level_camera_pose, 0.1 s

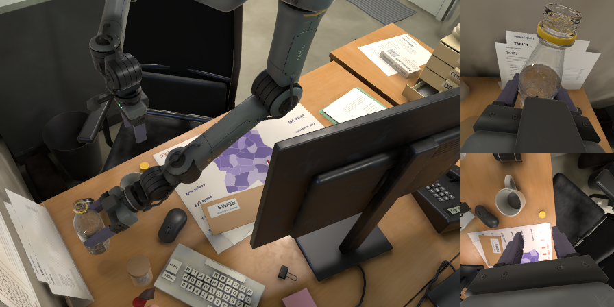R -211 818 706, 0 100 0, -59 0 81, 58. L -294 878 428, -81 41 -42, -46 0 89, 66. Base. Camera 1765, 5 79 61, 100 -7 0
R447704426500600500441500581058 L427719357419541458454500589066 B500500500

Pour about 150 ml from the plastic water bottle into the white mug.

L426718357419541458454500589056
